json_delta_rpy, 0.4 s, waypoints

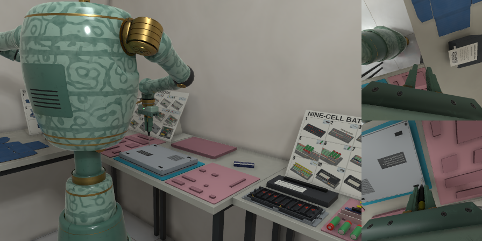R 440 -2 119, 0 0 -100, 38 92 0, 14. L 264 387 199, 1 0 -100, 76 64 1, 22. Base. Camera -842 -786 506, 88 42 -22, 43 -90 1

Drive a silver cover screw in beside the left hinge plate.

{"right": {"position": {"x": -0.4, "y": -0.1, "z": 0.8}, "rotation": {"roll": -0.2, "pitch": 0.3, "yaw": 55.6}, "grip": 0.00}, "left": {"position": {"x": 0.0, "y": 0.1, "z": 0.0}}}
